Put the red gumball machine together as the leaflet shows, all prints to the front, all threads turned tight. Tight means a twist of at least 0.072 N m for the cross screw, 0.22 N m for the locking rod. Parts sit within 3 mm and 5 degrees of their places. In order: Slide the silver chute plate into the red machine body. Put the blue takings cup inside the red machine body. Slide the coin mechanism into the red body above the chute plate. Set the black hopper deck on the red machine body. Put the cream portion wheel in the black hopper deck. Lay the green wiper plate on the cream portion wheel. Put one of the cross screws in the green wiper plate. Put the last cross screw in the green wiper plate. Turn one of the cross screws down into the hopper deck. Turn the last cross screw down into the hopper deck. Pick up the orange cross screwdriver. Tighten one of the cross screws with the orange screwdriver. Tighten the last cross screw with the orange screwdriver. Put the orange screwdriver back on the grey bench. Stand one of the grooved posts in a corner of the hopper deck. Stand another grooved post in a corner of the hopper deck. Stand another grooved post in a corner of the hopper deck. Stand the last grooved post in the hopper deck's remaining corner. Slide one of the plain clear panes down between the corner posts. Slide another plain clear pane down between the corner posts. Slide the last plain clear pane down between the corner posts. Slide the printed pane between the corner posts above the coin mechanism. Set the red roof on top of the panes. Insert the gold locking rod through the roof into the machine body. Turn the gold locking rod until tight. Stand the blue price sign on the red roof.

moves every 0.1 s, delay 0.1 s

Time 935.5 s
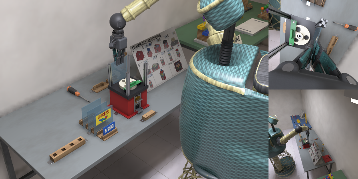C533 R475730667499600501429498570002e579614691

R499499499
R500491499
R501482500
R501476500
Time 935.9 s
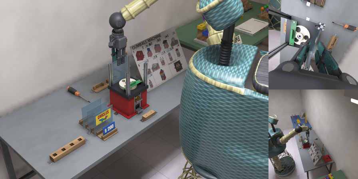C533 R475727667499600501428498570024e579614691

R500474499
R500479500e509497499
R500486500
hold
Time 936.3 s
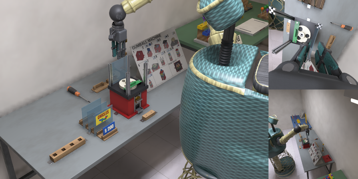C533 R476718667499600501428498570024e584611689

R499498499
hold
hold
hold
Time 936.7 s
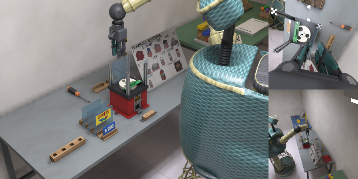C533 R475717667499600501428498570024e584611689

hold
R500499500
R500499501
hold
R499500499
R500500499
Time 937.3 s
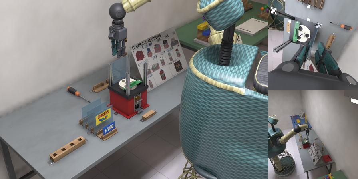C533 R475717668499600501429498570024e584611689

hold
B500500496
B500500482
R501500501 B500500464
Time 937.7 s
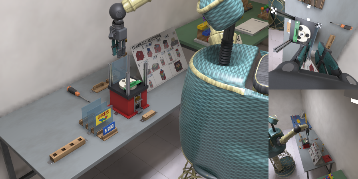C533 R476717668499600501429498570024e585611689

B500500450
B500500443
B500500442
R500499499 B500500449
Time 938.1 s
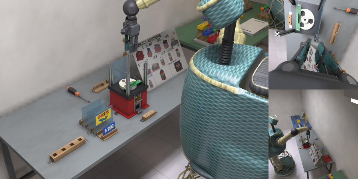C533 R496717684499600501439498579024e606611689

R500499499 B500500462
R499500499 B500500480
R497501499
hold
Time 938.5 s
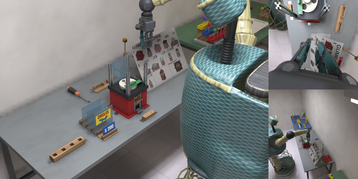C533 R514717694499600501449498586024e624611687

R498499499
hold
hold
hold
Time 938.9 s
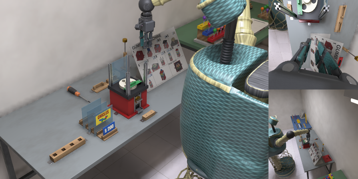C533 R513717694499600501449498586024e624611687

R492500491500499500526
R484500482
R474500473500498500500
R468500466500497500500e465493492
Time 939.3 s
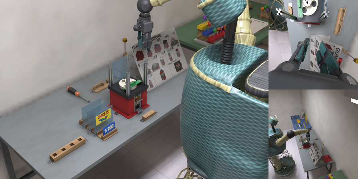C533 R510717690499600501448498585045e619609686

R465500463500497500500e461494491
R464500462500497500500e460494489
R463500461499497500500
R463500460499497500500
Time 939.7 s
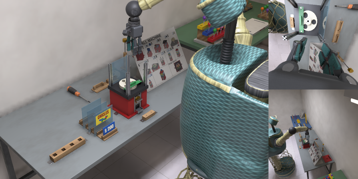C533 R495717675500600502444499583050e602606681

R463500461500497501500
R463500461500497501500e461499485
R463500461499497500500e461502486
R463501461499497500500e461502484
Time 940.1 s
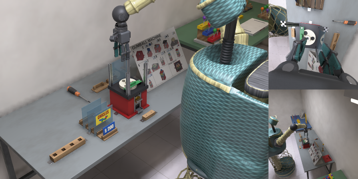C533 R478717657500600502440499580050e584604674

R463502461500497501500e461502482
R464505462500496501500
R466514464499496501500
R468525467499497501500
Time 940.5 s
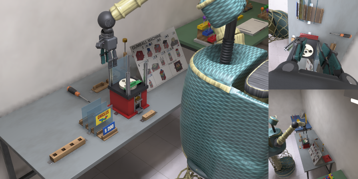C533 R462718640500600501436499577050e566605666

R472534471500497500500
R476540475500497500500e461521490
R478542477500497501500e464524492
R480543479500497501500
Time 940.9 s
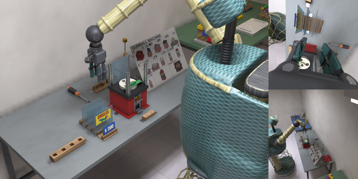C533 R449732627501600501433500574050e547612659

R481540480499497501500
R483535482499497501500
R489526489
R495517496
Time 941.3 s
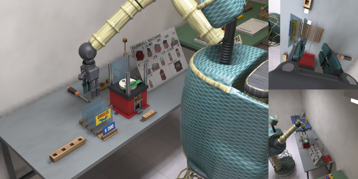C533 R441750617500600500429500571050e532623654

R499508499
hold
hold
hold
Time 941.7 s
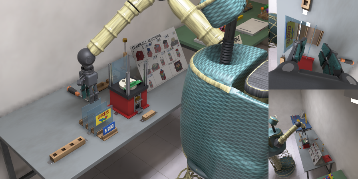C533 R439754616500600500429500570050e530625653

hold
hold
hold
R500500501
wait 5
R501500499
hold
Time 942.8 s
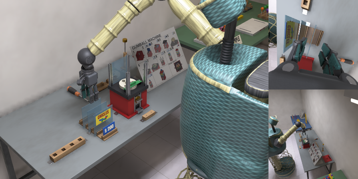C533 R439754617500600500429500570050e530625653

hold
R500499500
hold
R500501500500500500474
R500507498500499500500
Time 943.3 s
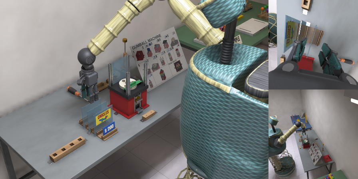C533 R439754616500600500429500570050e530625653

R499514498
R499518498e491511500
R500519499e491511500
R500516500e493508499
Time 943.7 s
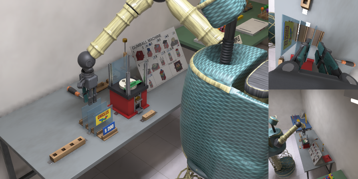C533 R439760616500600500428500570024e526629653

R500511500501500500500e495506499
Re497503500
R500501500500500500500
R500500500
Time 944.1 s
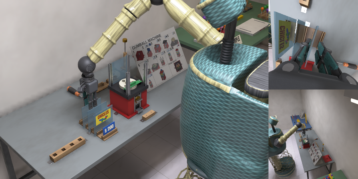C533 R439765616500600501428500570024e525631652

R501500500500500500476
hold
hold
hold
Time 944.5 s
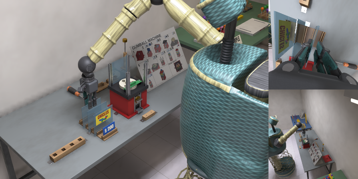C533 R439765616500600500428500570006e525631653

hold
R499500500
hold
hold
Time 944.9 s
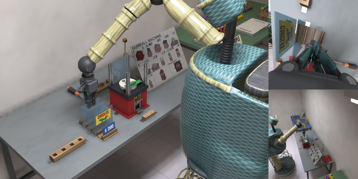C533 R439765616500600500428500570003e525631653

R500489500
R500477500
R500463500
R500454500
